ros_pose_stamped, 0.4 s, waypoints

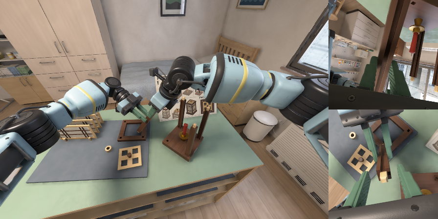R 513 30 281, 24 42 -87, 85 -52 -2, 48. L 538 72 220, -47 -74 -48, 85 -52 -2, 21. Base. Camera 148 -2 607, 75 -2 -66, -2 -100 0
right_pose: {position: {x: 0.5126, y: 0.0304, z: 0.2808}, orientation: {x: -0.846, y: -0.470, z: -0.213, w: 0.133}}
right_gripper: {position: 0.0475}
left_pose: {position: {x: 0.5375, y: 0.0716, z: 0.2197}, orientation: {x: 0.748, y: 0.425, z: -0.450, w: 0.241}}
left_gripper: {position: 0.0211}
base: {forward: 0.0000, left: 0.0000, turn_left: 0.000}

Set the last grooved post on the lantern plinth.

right_pose: {position: {x: 0.5183, y: 0.0413, z: 0.2591}, orientation: {x: -0.846, y: -0.470, z: -0.214, w: 0.133}}
left_pose: {position: {x: 0.5376, y: 0.0717, z: 0.2200}, orientation: {x: 0.748, y: 0.425, z: -0.450, w: 0.241}}
left_gripper: {position: 0.0002}
base: {forward: 0.0000, left: 0.0001, turn_left: 0.000}
